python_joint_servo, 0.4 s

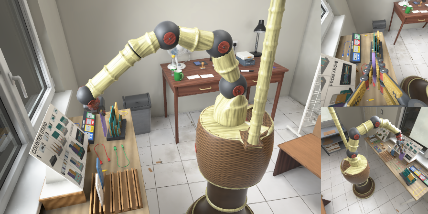R joints -12 22 43 62 -49 68 -60, 707 -50 236, 8 -69 -72, -99 -13 1, 7. Torso joints 302. Base. Camera 325 1002 871, 5 -86 -51, -100 -3 -6
arm.servo_j([-0.212, 0.387, 0.742, 1.077, -0.847, 1.184, -1.055])
arm.gripper.move(0.007)
torso.move(0.302)
base.move(0.000, 0.000, 0.000)

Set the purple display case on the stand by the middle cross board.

arm.servo_j([-0.090, 0.366, 0.768, 1.124, -0.893, 1.107, -1.070])
arm.gripper.move(0.006)
